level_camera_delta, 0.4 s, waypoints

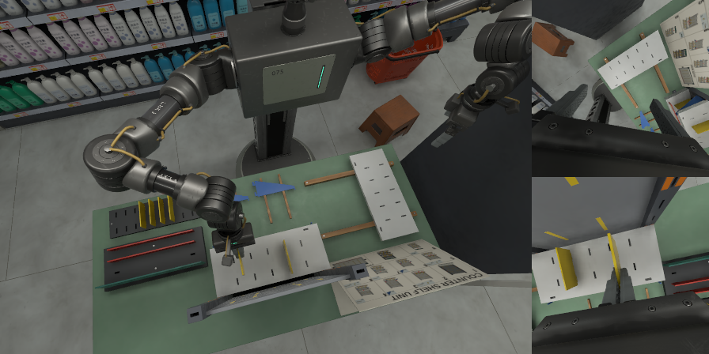R -87 837 74, 9 93 -36, -97 0 -23, 3. L 517 681 417, 0 100 0, -52 0 -85, 110. Base. Camera 1109, -1 93 36, 100 1 0

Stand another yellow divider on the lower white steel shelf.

R532544478499500500497 L500500500 B500500500
